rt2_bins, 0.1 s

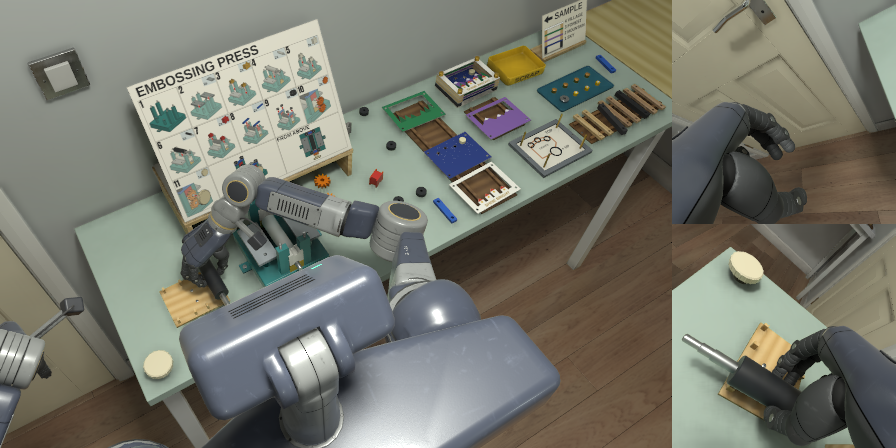R 532 -20 56, 1 0 -100, -1 100 0, 26, tips 15 27 124, 24 67 126, 7 68 125, -10 42 56, -22 41 51. L 432 311 201, 0 0 -100, -94 -35 0, 37, tips 15 -20 124, 24 -72 125, 6 -73 125, -10 -40 66, -21 -39 59. Base. Camera -157 84 1124, 51 -30 -81, -51 -86 0

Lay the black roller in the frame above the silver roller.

0 129 113 141 128 128 128 226 128 128 128 128 128 128 128 128 128 128 129 128 128 129 128 128 128 128 128 128 128 156 128 128 128 128 128 128 128 128 128 128 128 128 128 128 128 128 128 128
